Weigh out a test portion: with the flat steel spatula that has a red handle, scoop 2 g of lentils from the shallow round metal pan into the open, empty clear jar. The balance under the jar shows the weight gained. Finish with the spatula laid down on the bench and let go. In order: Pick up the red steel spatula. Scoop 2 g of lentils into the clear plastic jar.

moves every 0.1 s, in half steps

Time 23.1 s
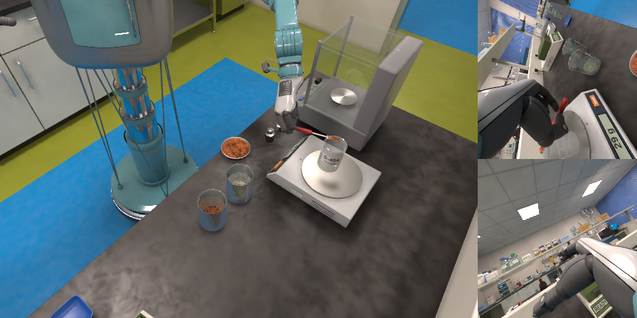C550 R393573382599510502505462408096t515488623i521606624m504606625e298615446 L540654405541589479537505593001t518466606i519445608m507455565e529603508

hold
hold
L500496500502500504500
L501492498505500511500
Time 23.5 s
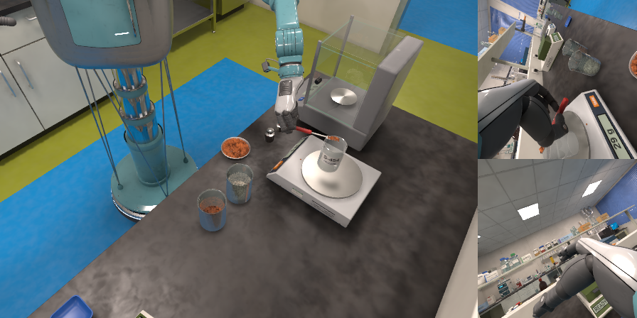C550 R393573382599510502505462408096t515488623i521606624m504606625e298615446 L540653405539590480537504593001t518466606i519445608m507455565e529603508

L503484495508500520500
L506478492510500527500
L509472491510498531500
L507472493511498533500
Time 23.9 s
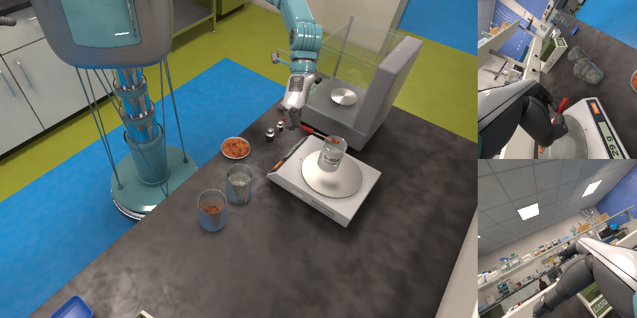C550 R393573382599510502505462408096t515488623i521606624m504606625e298615446 L541649404520597487535505594001t518466606i519445608m507455566e530600503

L509474494511500533500
L515474493511500533500
L517478493511500533500
L519478494511500533500t500498499i501505497
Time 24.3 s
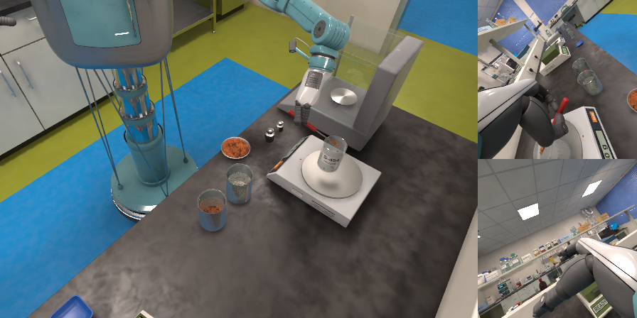C550 R393573382599510501505462408096t515488623i521606624m504606625e298615446 L543644403497600495534506594001t518466606i519445608m507455566e529601494

L519480494511500533500t500497499m500500499
L519480494511500530500t500496498i501506496m500500498
L515486493508500523500
L511492495507500515500t500495498i501507496
